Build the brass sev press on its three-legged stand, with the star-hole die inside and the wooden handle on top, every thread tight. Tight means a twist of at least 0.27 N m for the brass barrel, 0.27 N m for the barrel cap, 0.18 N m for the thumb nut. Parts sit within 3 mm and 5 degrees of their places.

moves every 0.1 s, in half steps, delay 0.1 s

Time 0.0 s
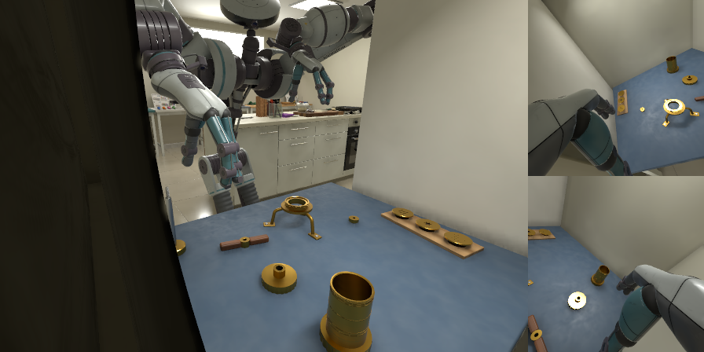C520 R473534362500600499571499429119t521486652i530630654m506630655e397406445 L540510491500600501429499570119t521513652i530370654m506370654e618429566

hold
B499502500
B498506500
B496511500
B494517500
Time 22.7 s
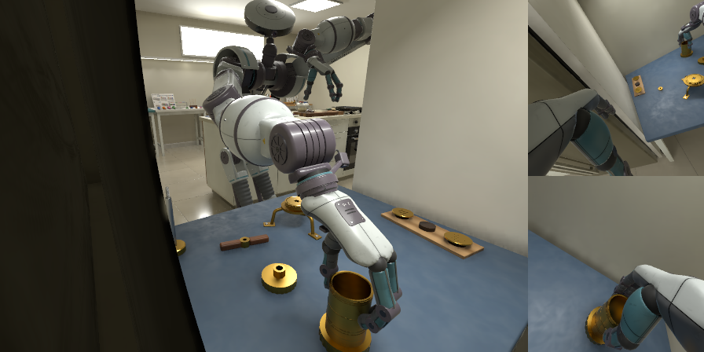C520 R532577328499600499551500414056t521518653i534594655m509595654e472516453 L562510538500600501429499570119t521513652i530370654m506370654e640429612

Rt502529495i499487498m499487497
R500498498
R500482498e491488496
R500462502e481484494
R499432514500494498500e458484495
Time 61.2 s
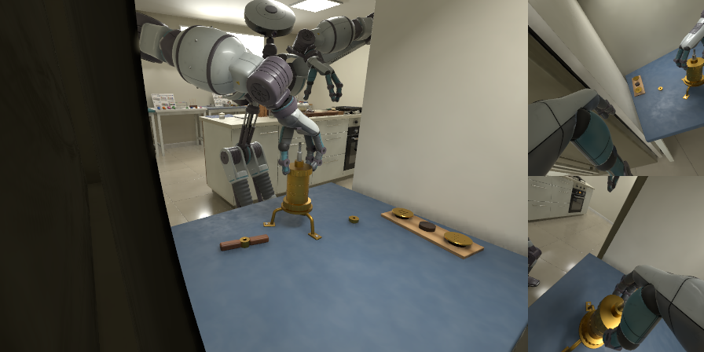C520 R525552422500600500586500550067t521515653i534603655m509602654e413467462 L562510537500600501429499570119t521513652i530370654m506370654e640429612

hold
hold
R500504500500532500500t501524497i499489499m499486497
R498504500500564502500t501522497i500490499m499487497
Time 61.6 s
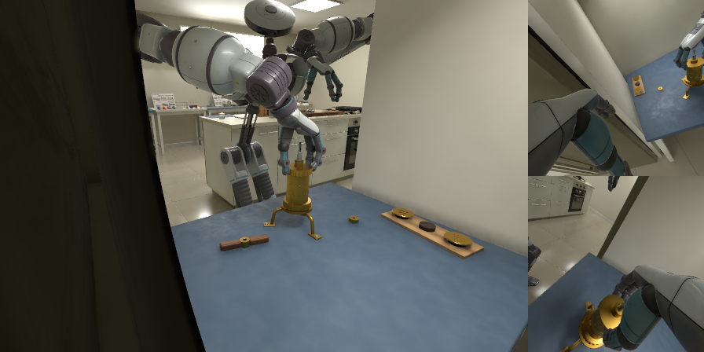C520 R525552422500600500588500548067t521514653i534603655m509602654e411467463 L562510538500600501429499570119t521513652i530370654m506370654e640429612

R498502500500574500500t501521498i499492500m499489498
R498502500500568500500t501520498m500490498
R498502500498562500500t501519498i499492500
R500502500498560500500t501518498
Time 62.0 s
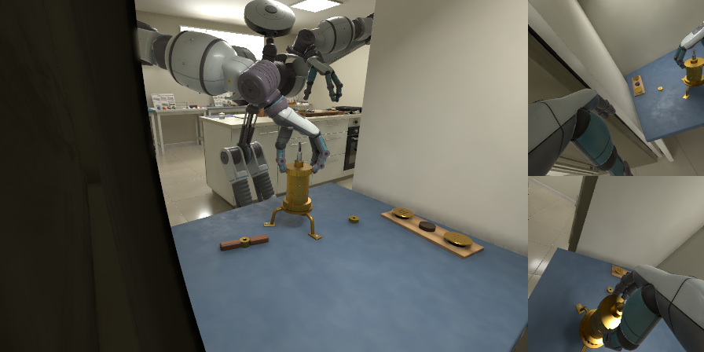C520 R524552422499600500600501499068t521514653i534603655m509602654e401469468 L562510538500600501429499570119t521513652i530370654m506370654e640429613

R500502500498558500500i500492499
R498502500500556500500t501517499i500493500m500490499e483504511
R498502500500556500500e491506506
R500502500498556502500i499493500e496510501
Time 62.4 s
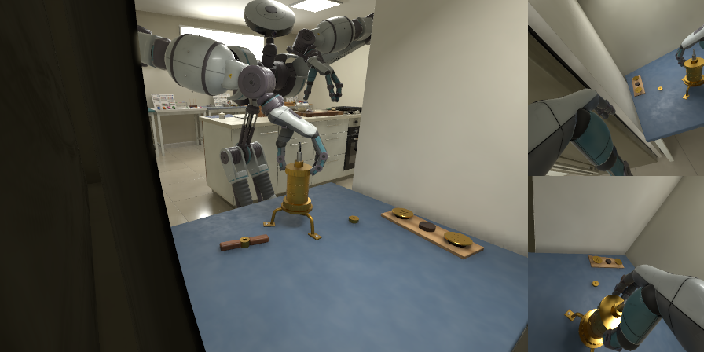C520 R524552422500600501591500459068t522514653i534603655m509602654e396470471 L562510538500600501429499570119t521513652i530370654m506370654e640429613

R500502500498550502500
R500502500498530500500
hold
hold
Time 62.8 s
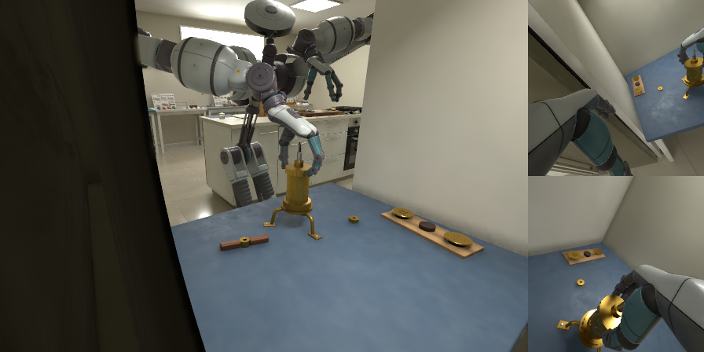C520 R524552423501600500576499434068t521514653i534603655m509601654e396471471 L562510538500600501429499570119t521513652i530370654m506370654e640429612

R504504499t501516498i499494499m499492498
R512506501t500507500i500497500m500496500
R539508510500496502500t500501500i500501500m500501500
R566508518500490500500t501501500
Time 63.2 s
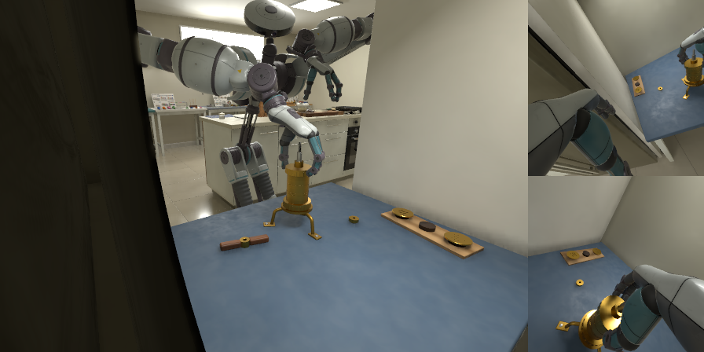C520 R525553423500600499576500435069t519511653i534601655m509600654e400466469 L562510538500600501429499570119t521513652i530370654m506370654e640429612

R583506505500486500500t503503500i500503500m501502500
R581504482500486500500i500503500m500502500
R568504457500486498500t497507500i500503500m500503500
R547504441498486498500t495503500i500506500m500506500
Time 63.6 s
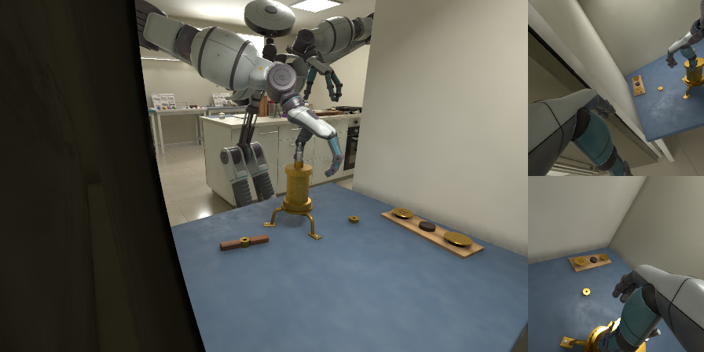C520 R542553423499600500581501442077t526506653i534604655m509603654e419454462 L563510538500600501428499570119t521513652i530370654m506370654e640429613

R515502430498486498500t493500500i500504500e535496487
R485500427500486498500t492498500i500502500e503514495
R454500445500486498500t491496500e469530504
R433502469498486498500t491492500e435542515
